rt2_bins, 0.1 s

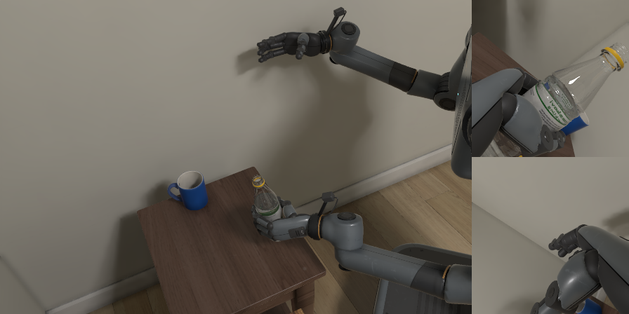R 579 -172 384, 21 98 8, 98 -20 -1, 96, tips 17 -13 122, 29 106 124, 6 107 125, -18 107 121. L 532 155 124, 81 -58 -9, -57 -81 13, 27, tips 17 -21 122, 26 -69 124, 6 -61 124, -14 -66 120. Camera 204 855 987, 36 -66 -66, -92 -38 -13

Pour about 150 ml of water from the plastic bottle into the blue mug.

0 128 128 128 128 128 128 0 128 128 128 128 128 128 128 128 128 128 128 128 138 122 129 124 131 117 222 128 128 128 128 128 128 128 128 128 128 128 128
